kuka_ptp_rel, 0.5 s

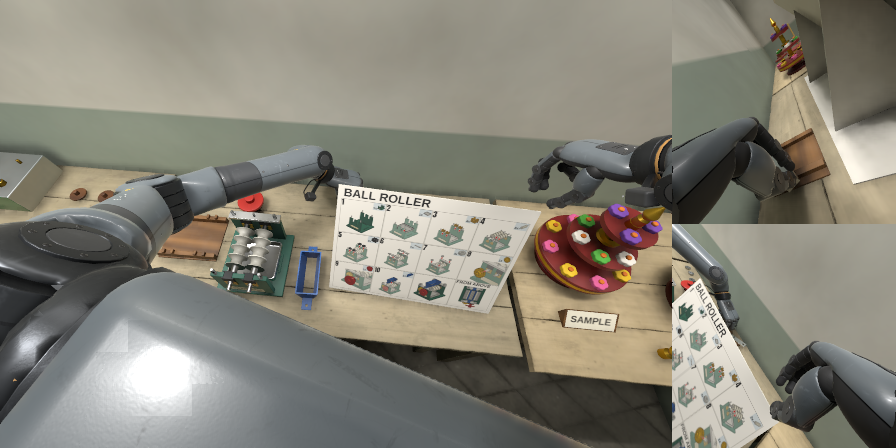R joints 18 64 -14 129 67 -72 10, 521 -215 1148, 0 -1 -100, 78 62 0, 21, tips 17 28 123, 25 66 125, 6 65 125, -13 40 67. L joints 31 42 -50 76 91 -37 -52, 580 159 840, 5 -14 -99, -47 87 -14, 0, tips 17 -35 124, 24 -52 125, 6 -44 75, -13 -40 67. Torso joints 808. Base. Head 22 60. Camera 112 25 1546, 46 18 -87, 37 -93 0

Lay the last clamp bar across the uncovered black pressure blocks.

R: GRIP(21.4)
L: PTP_REL {A1 -0.05, A2 2.56, A3 -0.12, A4 4.62, A5 -2.68, A6 0.30, A7 6.04}
L: GRIP(8.6)
L: SET_thumb({thumb_x -1.0, thumb_y 3.8, thumb_z 0.0})
L: SET_index({index_x 0.2, index_y -6.1, index_z -0.4})
